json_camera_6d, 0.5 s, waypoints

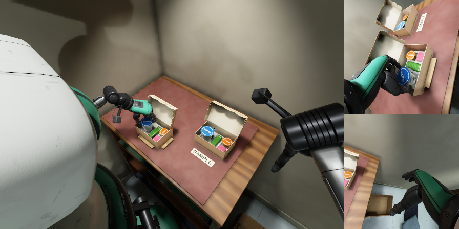R 293 102 412, 7 68 73, 89 -37 26, 96, tips 15 -12 123, 21 106 124, 4 106 125, -13 107 122, -28 104 102. L -119 34 809, 4 57 82, -99 13 -5, 32, tips 15 -14 124, 15 -78 125, 7 -44 67, -10 -41 59, -21 -40 54. Base. Camera 687, -7 -68 -73
{"right": {"position": [0.293, 0.102, 0.412], "rotation": [-0.451, -0.631, 0.631, 0.890, -0.374, 0.261], "gripper": 0.096, "thumb": [0.015, -0.012, 0.123], "index": [0.021, 0.106, 0.124], "middle": [0.004, 0.106, 0.125], "ring": [-0.013, 0.107, 0.122], "little": [-0.028, 0.104, 0.102]}, "left": {"position": [-0.119, 0.034, 0.809], "rotation": [0.130, 0.813, -0.567, -0.991, 0.127, -0.045], "gripper": 0.032, "thumb": [0.015, -0.014, 0.124], "index": [0.015, -0.078, 0.125], "middle": [0.007, -0.044, 0.067], "ring": [-0.010, -0.041, 0.059], "little": [-0.021, -0.040, 0.054]}, "base": [0.000, 0.000, 0.000]}

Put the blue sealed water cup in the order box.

{"right": {"position": [0.293, 0.102, 0.412], "rotation": [-0.451, -0.631, 0.631, 0.890, -0.375, 0.261], "gripper": 0.096, "thumb": [0.015, -0.012, 0.123], "index": [0.021, 0.106, 0.124], "middle": [0.004, 0.106, 0.125], "ring": [-0.013, 0.107, 0.122], "little": [-0.028, 0.104, 0.102]}, "left": {"position": [-0.118, 0.042, 0.819], "rotation": [0.129, 0.814, -0.567, -0.991, 0.127, -0.044], "gripper": 0.034, "thumb": [0.015, -0.013, 0.124], "index": [0.015, -0.080, 0.126], "middle": [0.007, -0.044, 0.067], "ring": [-0.010, -0.041, 0.060], "little": [-0.021, -0.040, 0.054]}, "base": [0.000, 0.000, 0.000]}
